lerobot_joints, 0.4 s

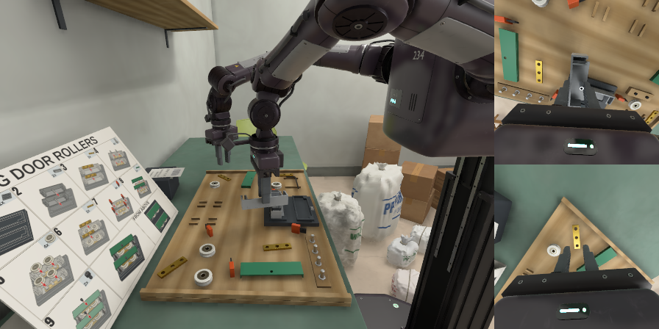R joints 103 25 -123 64 -71 22 -7, 611 -234 903, 0 0 -100, -70 -72 0, 24. L joints 110 18 -117 100 -67 15 4, 464 52 914, 1 0 -100, 23 -97 0, 26. Torso joints 708. Base. Camera 459 624 1221, 7 -93 -36, -100 -7 -4
{"right_j1.pos": 103.3, "right_j2.pos": 25.2, "right_j3.pos": -122.6, "right_j4.pos": 63.7, "right_j5.pos": -70.6, "right_j6.pos": 22.4, "right_j7.pos": -7.0, "right_grip.pos": 22, "left_j1.pos": 110.1, "left_j2.pos": 17.8, "left_j3.pos": -116.8, "left_j4.pos": 99.8, "left_j5.pos": -66.7, "left_j6.pos": 14.7, "left_j7.pos": 4.1, "left_grip.pos": 24, "t1.pos": 708.4, "forward.pos": 0.0, "left.pos": 0.0, "turn_left.pos": 0.0}

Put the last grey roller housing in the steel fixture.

{"right_j1.pos": 104.1, "right_j2.pos": 24.9, "right_j3.pos": -124.3, "right_j4.pos": 64.1, "right_j5.pos": -69.4, "right_j6.pos": 23.5, "right_j7.pos": -6.2, "right_grip.pos": 22, "left_j1.pos": 114.1, "left_j2.pos": 14.8, "left_j3.pos": -119.7, "left_j4.pos": 105.7, "left_j5.pos": -61.6, "left_j6.pos": 16.2, "left_j7.pos": -21.8, "left_grip.pos": 0, "t1.pos": 708.8, "forward.pos": 0.0, "left.pos": 0.0, "turn_left.pos": 0.0}
